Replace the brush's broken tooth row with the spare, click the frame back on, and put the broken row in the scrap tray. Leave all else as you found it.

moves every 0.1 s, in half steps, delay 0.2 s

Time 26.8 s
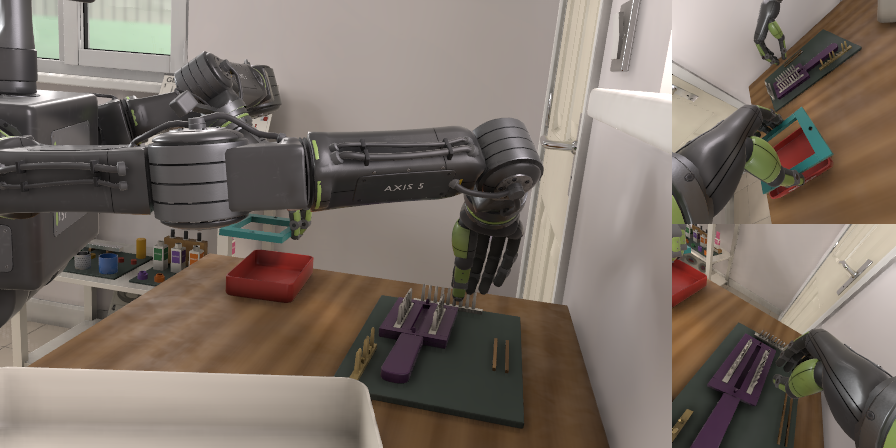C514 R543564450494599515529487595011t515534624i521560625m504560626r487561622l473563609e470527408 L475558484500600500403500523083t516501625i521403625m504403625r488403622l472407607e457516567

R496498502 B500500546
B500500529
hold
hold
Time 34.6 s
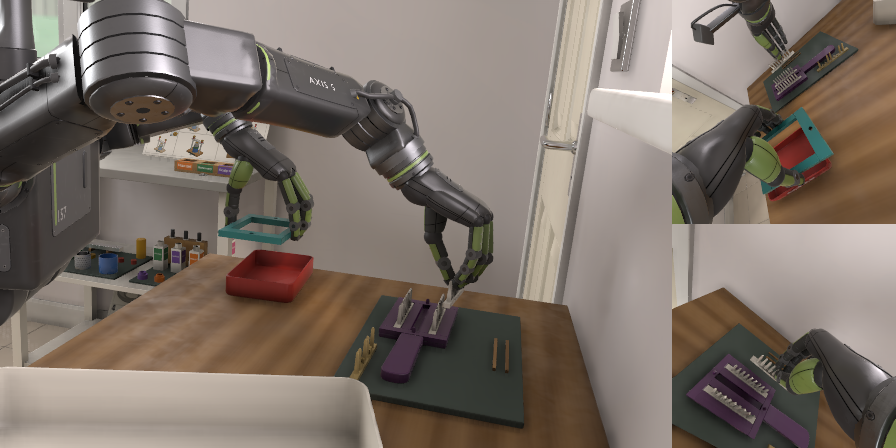C514 R539560444509600499598491484000t516540624i521554625m504552625r488548622l472550609e454502396 L475558480500600500404500527083t516501625i521403625m504403626r487403622l472407607e462516563

R480496521491494489500
R471496532484490484500
R465496538482488481500 Lt501450493i500533500m500516499r500508501
R464500536482488481500
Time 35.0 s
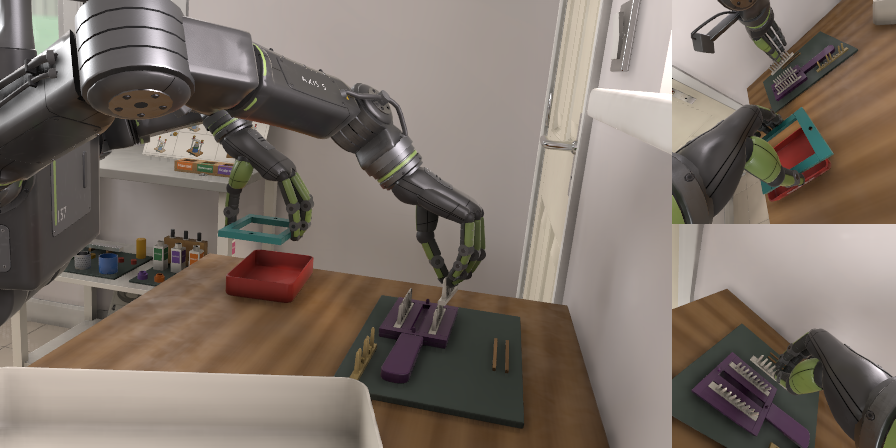C514 R536559447516599494598483489000t516540624i521554625m504552625r488548622l472550609e453500397 L475558480500600500404500527083t516501625i521403625m504403626r487403622l472407607e462516563

R470504530486490483500e506506501
R482518519492494491500e512520499
R491532508
R498532504
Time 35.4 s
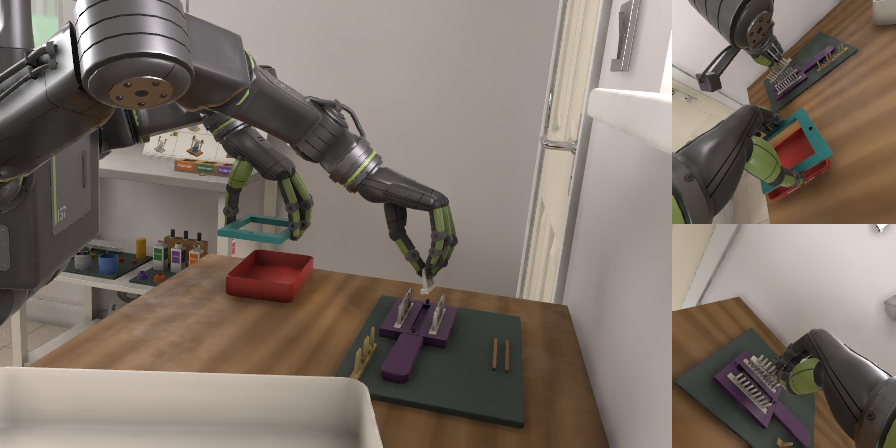C514 R531561453528595485596471498000t516540624i521554625m504552625r488548622l472550609e454500398 L475558480500600500404500527083t516501625i521403626m504403625r487403622l472407607e462516563

R497524502
R497516499
R497508499502500499500
R499504503506500498500
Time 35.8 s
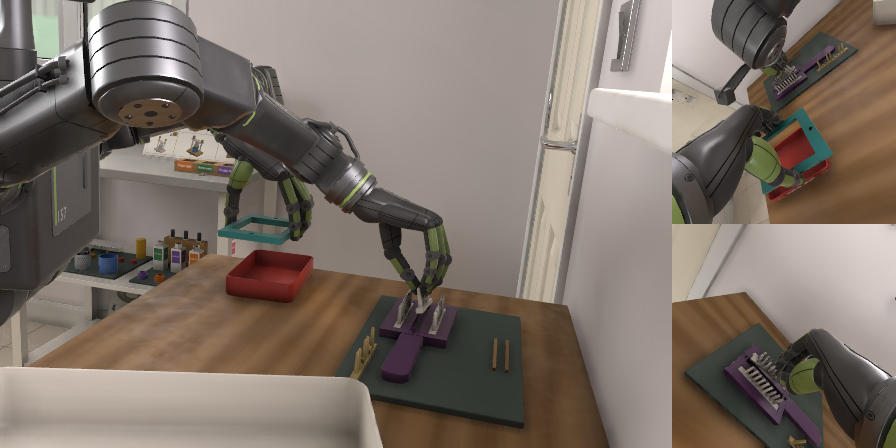C514 R531567453528595485596472498000t516540624i521554625m504552625r488548622l472550609e456503398 L475558480500600500404500527083t516501625i521403626m504403625r487403622l472407607e462516563

R499504503508500497500
R498504501512500497500
R497504499514500496500
R497504499515500497500
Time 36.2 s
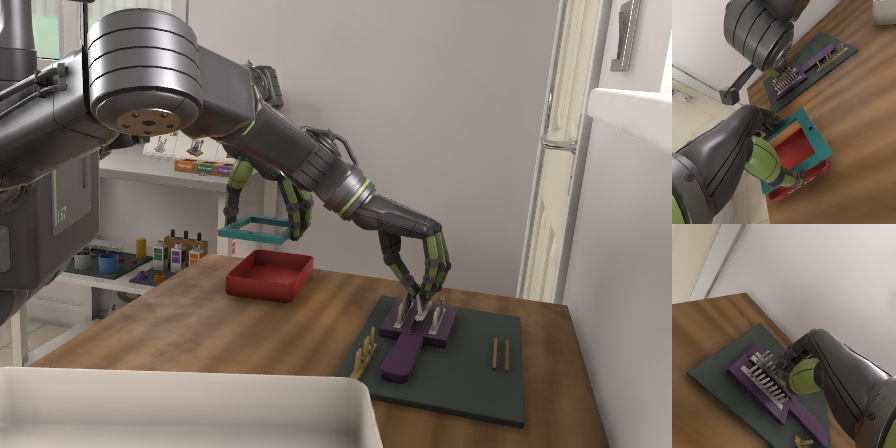C514 R531568453530595491595470496000t515540624i521554625m504552625r488548622l472550609e455505396 L475558480500600500404500527083t516501625i521403626m504403625r487403622l472407607e462516563

R497504499516500499500
R498502497514500500500e493508483
R497502499510500501500
R496500501505500504500 Lt500450493
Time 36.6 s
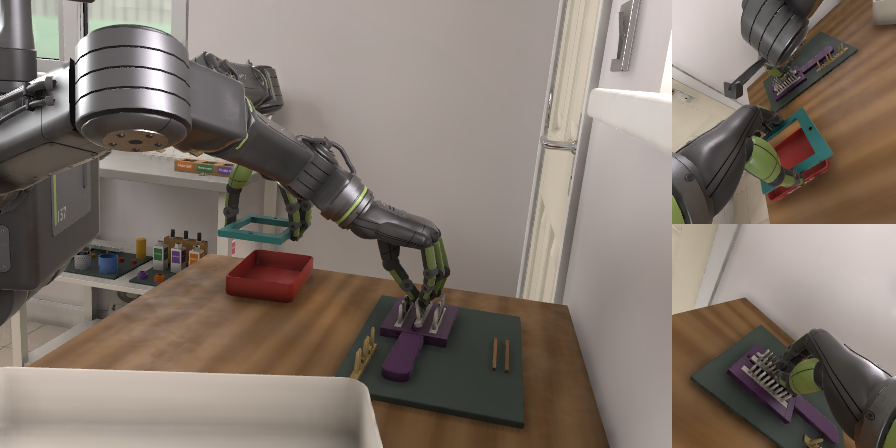C514 R531570453531595502595470493000t516540624i521554625m504552625r488548621l472550609e454508391 L475558480500600500404500527083t516501625i521403626m504403625r487403622l472407607e462516563

R492500503504500507500
R494498502503500508500
R496498501503500508500
R498498501503500508500
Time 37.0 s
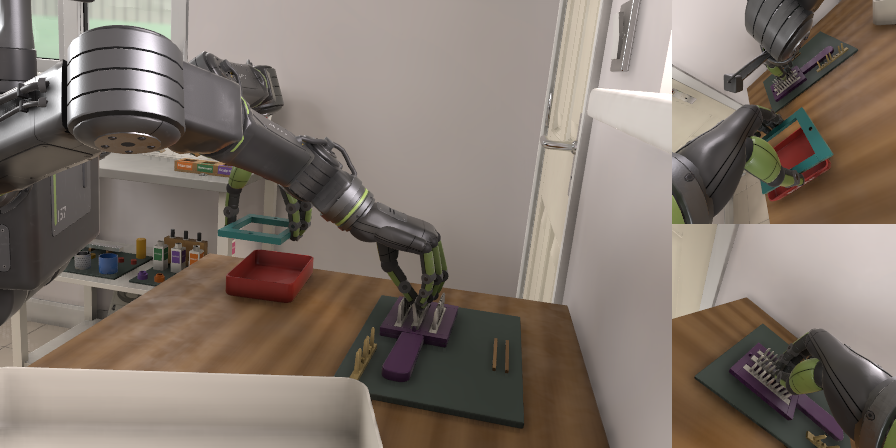C514 R530570453527596505596474492000t516540624i521554625m504552625r488548621l472550609e454508390 L475558480500600500404500527083t515501625i521403626m504403625r487403622l472407607e462516563

R501500502502500506500
R503500501501500504500
R503500501
R503500501
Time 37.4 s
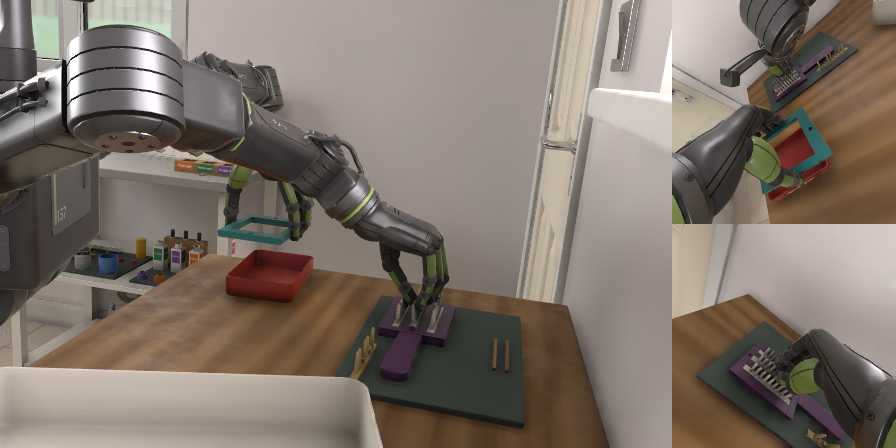C514 R530571453522597506597479491000t516540624i521554625m504552625r488548621l472550609e454508391 L475558480500600500404500527083t515501625i521403626m504403625r487403622l472407607e462516563

R501500502t500508498i499494498m500500501r501497499
hold
hold
Rt499508497m500497498r500498499
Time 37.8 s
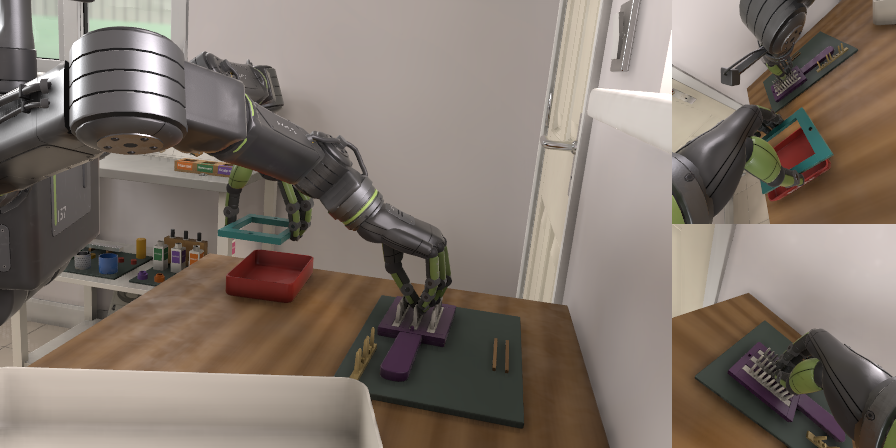C514 R531571453522597506597479491000t515540624i521554625m504552626r488547622l472550609e454508391 L475558480500600500404500527083t515501625i521403626m504403625r487403622l472407607e462516563

hold
Rt499506498i500495498m500499499r500499499
R500498500499500503500t500502499i500499499m500500501
R500496500t500499500i500501500m500502501r500501500l500501500
Rt500497500i500503500m500504500r500503500l500504500
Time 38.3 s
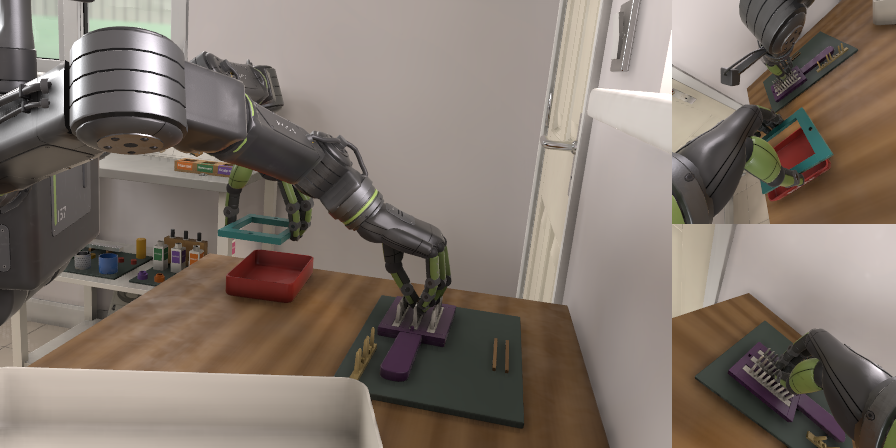C514 R531571453522597506597479491000t515540624i521554625m504551625r488547621l472550609e454508391 L475558480500600500404500527083t515501625i521403626m504403625r487403622l472407607e462516563

Rt500497500i500503500r500503500
hold
R498494501t500499500i500501500m500503500r500508500l499506500
R498476501l500506500
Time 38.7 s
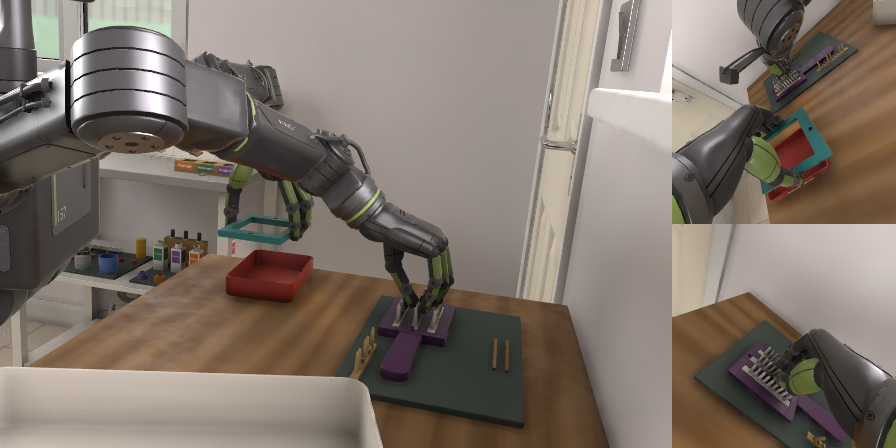C514 R531571453520598506598480491004t515537624i521557625m504555625r488550621l472553609e454508391 L475558480500600500404500527083t515501625i521403626m504403625r487403622l472407607e462516563

R497460495 L501498502
R482462473501504502500e476482478 L517500496
R468476449502506503500e462488458 L537502487500502500500
R457488425502508503500e450500440 L561506476500504500500
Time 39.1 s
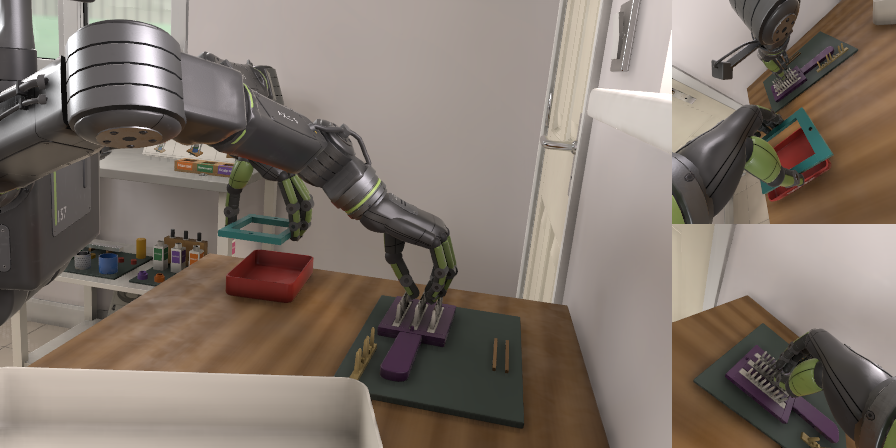C514 R530566452521598506598480491006t515536624i521558625m504557625r488558621l472559609e451506389 L475558480500600500404500527083t515501625i521403626m504403625r487403622l472407607e462516563

R449498414503510505500e442512431 L581510470502506499500
R446500409502512506500e435522428 L593510467501506497500
R446500409502512506500e435542428 L598510466501504497500
R449500414501512504500 L596510467499504498500
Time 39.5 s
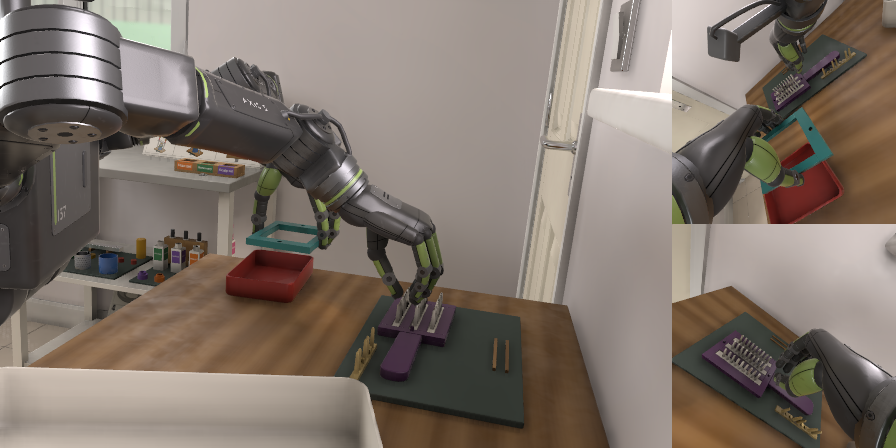C514 R521564435518598507597483484006t515536624i521558625m504557625r488558621l472560609e439508375 L490560474500600501405499530083t515501625i521403626m504403625r487403622l472407607e464519557

R453498423501510504500 L596510467499506498500
R465498444501506504500 L594512468501506497500
R478500467501504502500 L589512472501504497500
R490498485 L582512474501504497500
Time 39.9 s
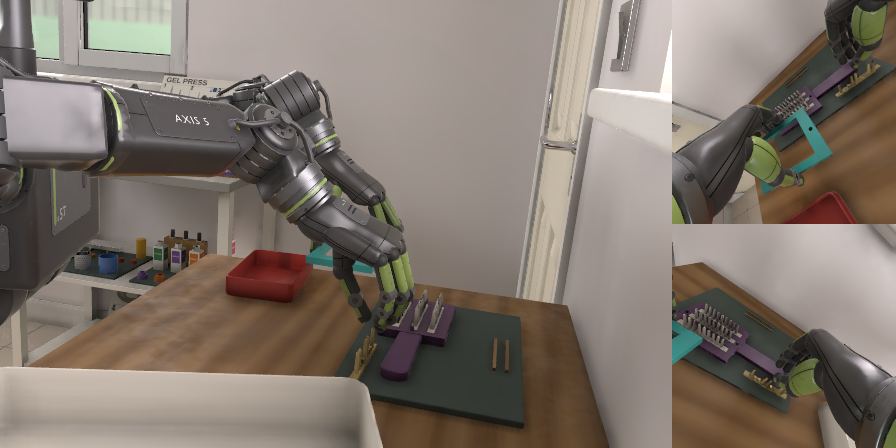C514 R511564417515599507596487476006t515536624i521558625m504557625r488558621l472560609e426516363 L511563467500600501406499534083t515501625i521403626m504403625r487403622l472407607e466524547

R495496496 L571512477498504497500
R498496501498500501500 L554510481498504497500
L539508486
L522502493
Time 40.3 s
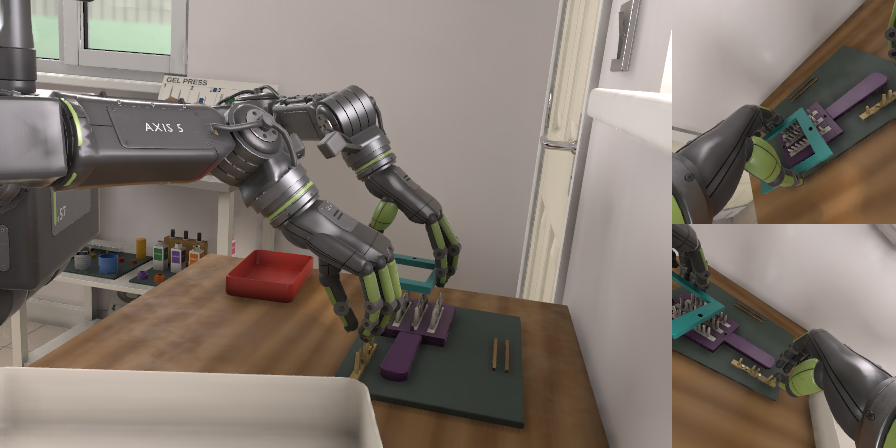C514 R509565414515599507596487475006t515536624i521558625m504557625r488558621l472560609e424517362 L528566461500600501407500537083t515501625i521403626m504403625r487403622l472407607e467527535

L508498497
hold
hold
hold
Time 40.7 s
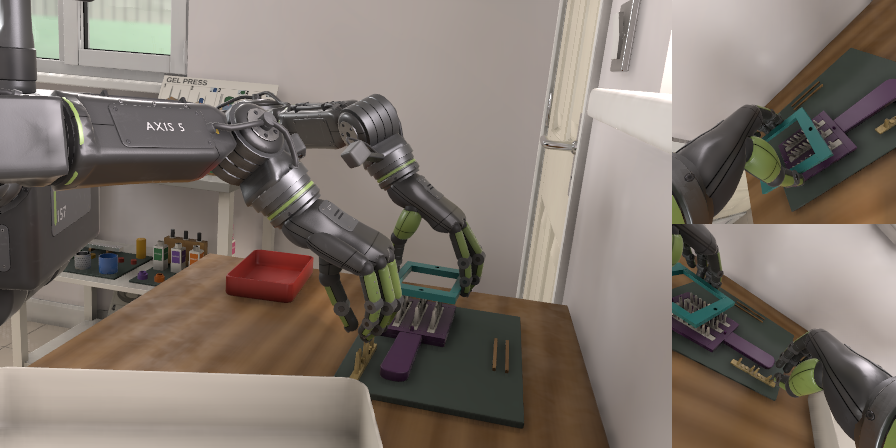C514 R509565414515599507596487475006t515536624i521558625m504557625r488558621l472560609e424517362 L532567459501600501407500537083t515501625i521403626m504403625r487403622l472407607e467528531

Lt502450493i498533499m501516499r501507501
hold
hold
hold
hold
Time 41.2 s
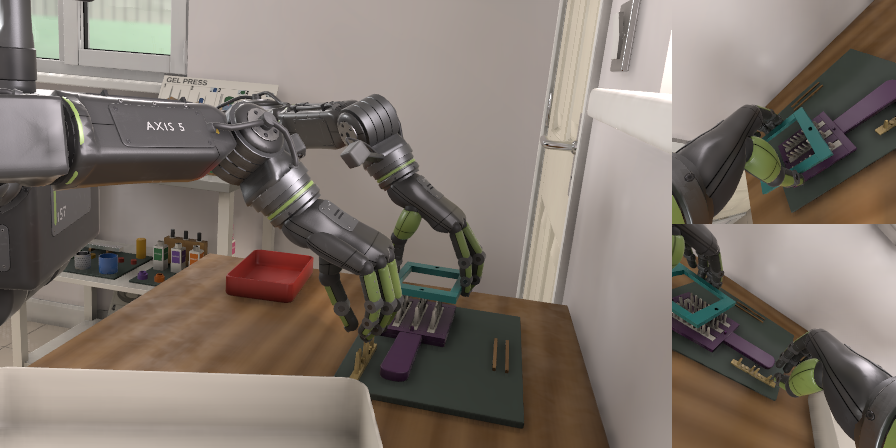C514 R509565414515599507596488475006t515536624i521558625m504557625r488558621l472560609e424517362 L532567459501600501407500537083t515501625i520403625m504403625r487403622l472407607e467528531

L498496504
hold
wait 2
L488500486502498499500e498492482
L479504473502494499500
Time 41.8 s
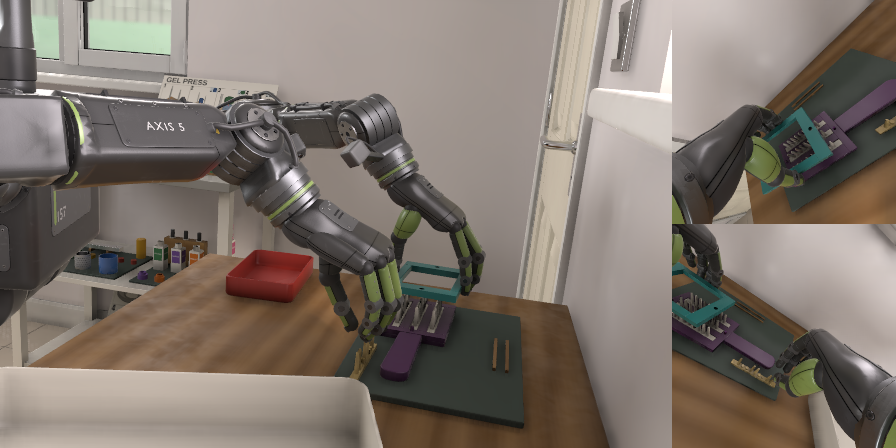C514 R509565414515599507596488475006t515536624i521558625m504557625r488558621l472560609e424517362 L532567459501600501407500537083t515501625i520403625m504403625r487403622l472407607e467528532

L479510473
L485518481500496500500
L493524493
L497524499
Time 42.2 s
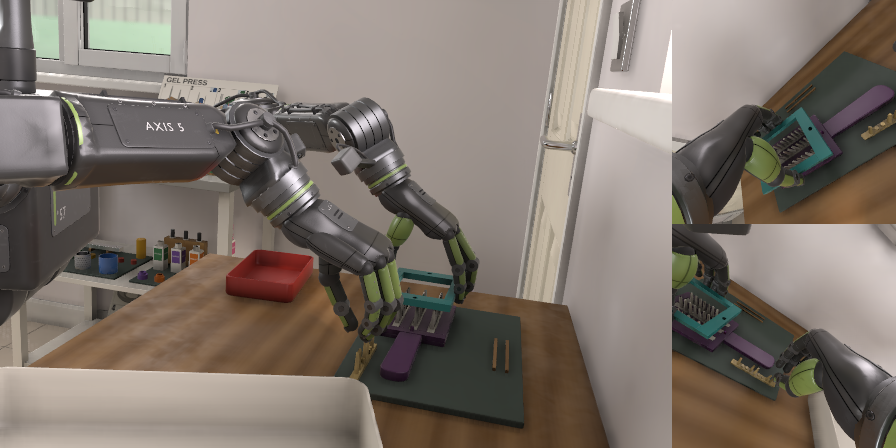C514 R509565414515599507596487475006t515536624i521558625m504557625r488558621l472560609e424517362 L529570454501600502406500534083t515501625i520403625m504403625r487403622l472407607e466528528

L498520501
L498514501
L498510501
L498508504
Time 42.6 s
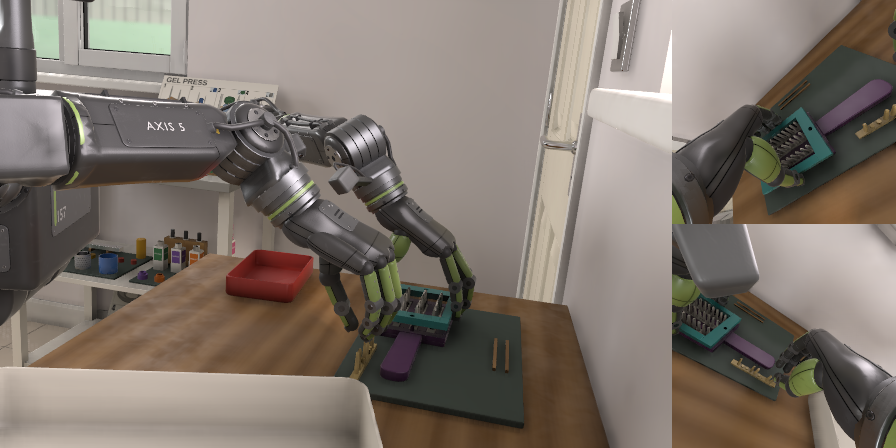C514 R509565414515599507596488475006t515536624i521558625m504557625r488558621l472560609e424517362 L529575453501600502406500534083t515501625i520403625m504403625r487403622l472407607e466531528

hold
L498500504
L498500501
hold
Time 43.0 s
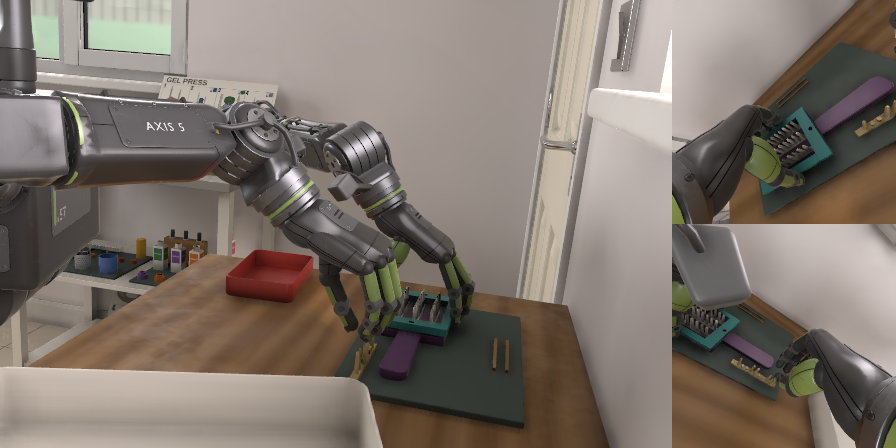C514 R509565414515599507596487475006t515536624i521558625m504557625r488558621l472560609e424517362 L529576454501600502406500534083t515501625i520403625m504403625r487403622l472407607e467531528

hold
Lt500462497i500525501m501512500r500505500
Lt500487501i500508501m500504500r500502500
L497498502t500501500i500499500m500499500r500499500l500499500
Lt500503500i499497500m500497500r500496500l501500500
Lt500504500m500495500l500497499
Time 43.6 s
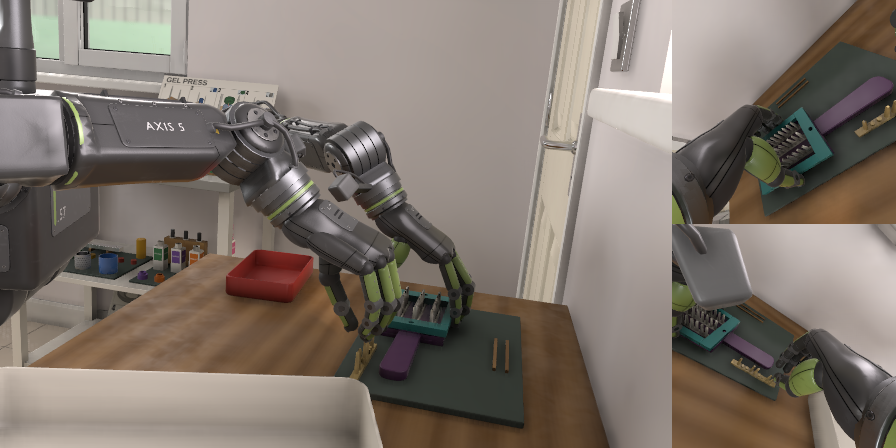C514 R509565414515599507596488475006t515536624i521558625m504557625r488558621l472560609e424517362 L529576453501600502406500534085t515503624i521403625m504403625r487403622l472407607e466531528

Lt500508499i500493499m500491500r500493500l500488494
Li501494499m500493500r500493500
Lt500504499m500497500l500493496
hold
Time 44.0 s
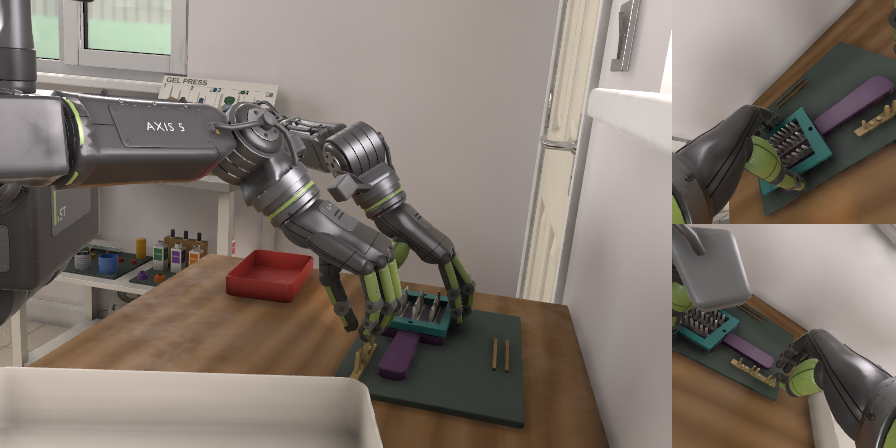C514 R509565414515599507596488475006t515536624i521558625m504557625r488558621l472560609e424517362 L529576453501600502406500534096t515510623i520396625m504395625r487397622l472399604e467531528

hold
hold
Ll500501500
hold
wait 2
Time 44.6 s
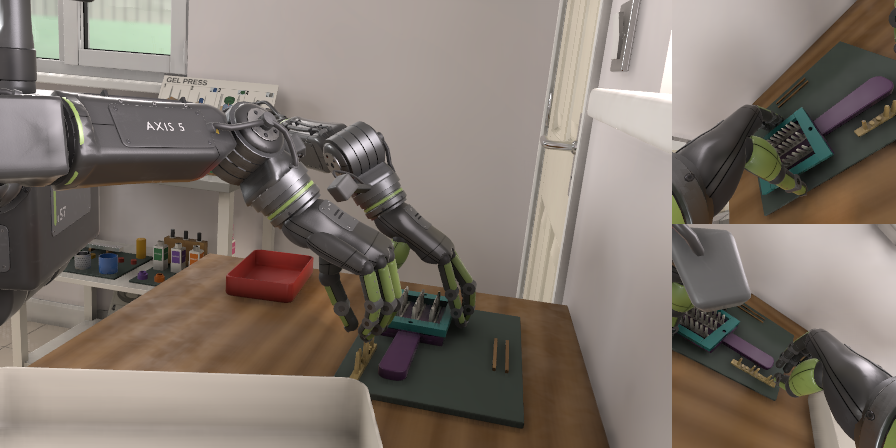C514 R509565414515599507596487475006t515536624i521558625m504557625r488558621l472560609e424517362 L529576453501600502406500534096t515513623i521395624m504394625r487393622l472396602e467531528

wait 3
L498496501499498498500
L497494502497496499500
L498494504497492502500
L498494504
L497496502498498501500
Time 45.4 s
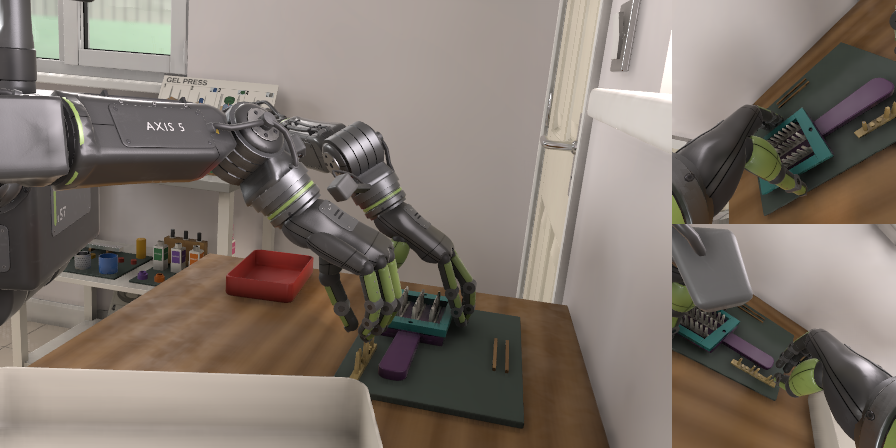C514 R509565414515599507596488475006t515536624i521558625m504557625r488558621l472560609e424517362 L529576453501600501405501532096t515513623i521395624m504394625r487393622l472396602e467531528

hold
L498498501
Lt500490502i500505501m500506500r500506500l500510506
Li500512501m500512500r500512500
